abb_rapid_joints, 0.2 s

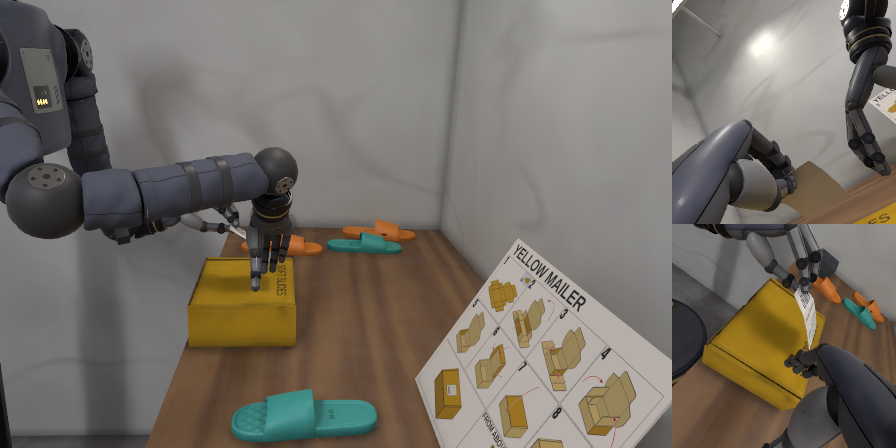R joints 49 35 -51 80 85 -83 -60, 530 -171 163, -7 -10 -99, -5 99 -10, 96, tips 15 -12 123, 21 105 124, 4 106 125, -12 106 122, -28 104 102. L joints 5 10 -64 103 92 67 -92, 468 -19 209, 88 4 -46, -46 -2 -89, 0, tips 15 -41 124, 20 -52 125, 4 -52 125, -12 -49 121, -28 -50 110. Torso joints 819. Base. Camera 607 -1104 529, 6 96 -28, 100 -5 4
T_ROB_R: MoveAbsJ [49.4,35.1,-50.7,79.9,84.8,-83.1,-59.8], vmax, fine, tool0;
T_ROB_R: g_MoveTo 96.0;
T_ROB_R: Set_thumb [15.1,-12.4,122.7];
T_ROB_R: Set_index [21.0,105.5,124.2];
T_ROB_R: Set_middle [3.9,105.9,125.3];
T_ROB_R: Set_ring [-12.5,106.5,121.9];
T_ROB_R: Set_little [-27.9,104.4,102.2];
T_ROB_L: MoveAbsJ [5.4,10.2,-63.6,102.8,91.9,66.7,-92.4], vmax, fine, tool0;
T_ROB_L: g_MoveTo 0.0;
T_ROB_L: Set_thumb [15.5,-41.1,123.7];
T_ROB_L: Set_index [20.2,-52.0,125.1];
T_ROB_L: Set_middle [4.4,-52.3,124.5];
T_ROB_L: Set_ring [-12.4,-48.7,120.8];
T_ROB_L: Set_little [-27.6,-50.0,109.6];
Set_torso [819.5];
Set_base [0.0,0.0,0.0];

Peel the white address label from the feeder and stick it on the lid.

T_ROB_R: MoveAbsJ [49.6,35.1,-50.8,79.9,84.8,-83.3,-59.8], vmax, fine, tool0;
T_ROB_R: Set_thumb [15.2,-12.1,122.5];
T_ROB_R: Set_index [21.0,105.7,124.2];
T_ROB_R: Set_middle [4.0,106.0,125.1];
T_ROB_R: Set_ring [-12.4,106.7,121.8];
T_ROB_R: Set_little [-27.8,103.8,102.6];
T_ROB_L: MoveAbsJ [5.6,9.9,-63.7,102.8,92.1,66.6,-92.6], vmax, fine, tool0;
T_ROB_L: g_MoveTo 0.5;
T_ROB_L: Set_thumb [17.6,-50.7,120.4];
T_ROB_L: Set_index [19.8,-43.8,121.8];
T_ROB_L: Set_middle [4.3,-49.1,123.0];
T_ROB_L: Set_ring [-12.1,-49.4,120.9];
T_ROB_L: Set_little [-27.7,-50.0,109.6];
Set_base [0.1,0.0,0.0];
